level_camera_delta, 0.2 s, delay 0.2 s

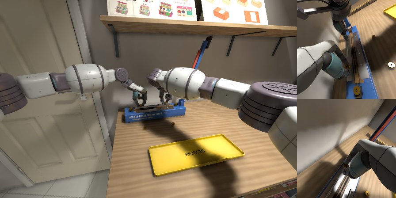R 128 351 677, -5 99 16, 89 -4 46, 4, tips 21 41 153, 24 76 155, 9 55 80. L -59 351 637, 2 100 0, -88 2 -47, 4, tips 21 -41 153, 25 -76 155, 9 -55 79. Base. Head 14 26. Camera 452, 0 44 90, 100 0 0

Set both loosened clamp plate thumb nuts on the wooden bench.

R499490500500500500496t503517495i503482494m500501498 L500490499500500500496t502484495i502516495m500499500 B500500500
